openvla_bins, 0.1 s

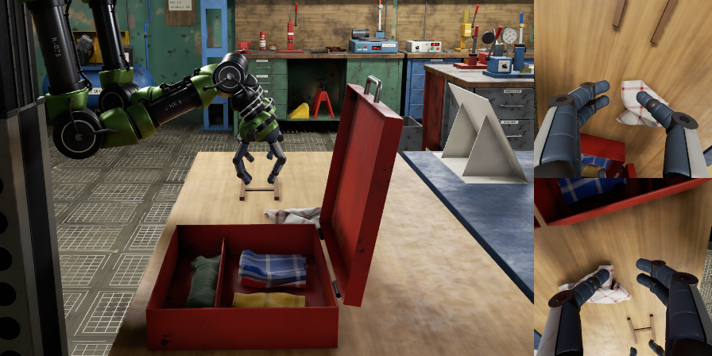R -18 -2 1459, 0 96 27, -99 -3 13, 37, tips 0 -28 146, 12 26 147, -12 27 146. L -19 -62 1676, 0 96 27, 96 -7 25, 37, tips 0 27 145, 12 -27 147, -12 -26 146. Base. Camera 545, 0 -96 -27

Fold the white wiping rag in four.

130 129 128 128 131 129 64 128 129 128 128 127 128 128 127 128 130 133 126 128 126 128 63 128 127 128 128 129 128 128 129 128 128 128 128
